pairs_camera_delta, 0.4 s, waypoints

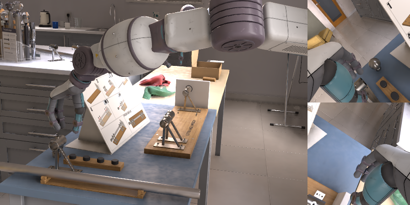R 101 -199 1945, 20 96 18, -95 15 26, 36, tips 21 30 153, 34 86 155, 9 87 154. L -275 73 1234, -3 96 27, 88 15 -46, 42, tips 21 -26 153, 33 -89 155, 9 -89 155. Base. Camera 533, 3 -97 -26

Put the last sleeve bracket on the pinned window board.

R: position x=+0 y=+1 z=+0 grip=-1 thumb thumb_x=+0 thumb_y=+0 thumb_z=+0 index index_x=+0 index_y=+0 index_z=+0 middle middle_x=+0 middle_y=+0 middle_z=+0 | L: position x=-26 y=+11 z=-12 rotation rx=-0.3 ry=-13.5 rz=-3.8 grip=+1 thumb thumb_x=+0 thumb_y=+0 thumb_z=+0 middle middle_x=+0 middle_y=+0 middle_z=+0 | base forward=+0 left=+0 turn_left=+0.0
